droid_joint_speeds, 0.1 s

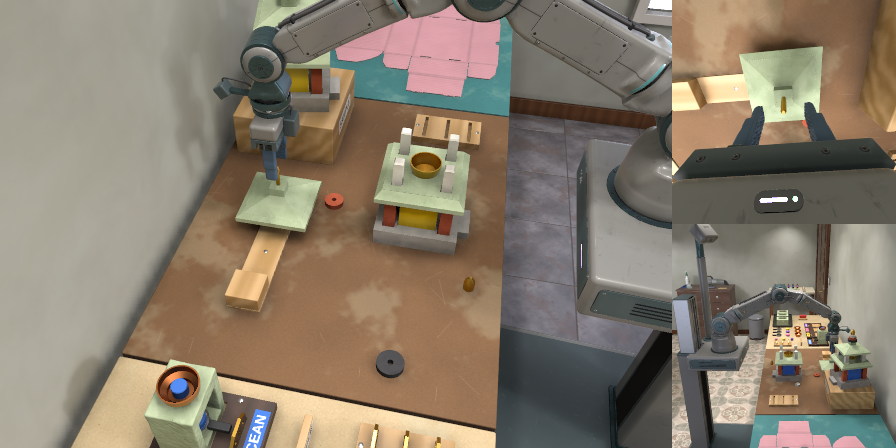R joints -2 58 6 63 -5 59 4, 718 52 137, 0 0 -100, 5 -100 0, 52. Torso joints 584. Base. Camera 383 860 873, 18 -67 -72, -96 -26 0

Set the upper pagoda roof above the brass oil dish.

[-0.01, 0.20, -0.02, 0.00, -0.01, -0.19, 0.01, 0.53, 0.000, 0.000, 0.000, 0.00]
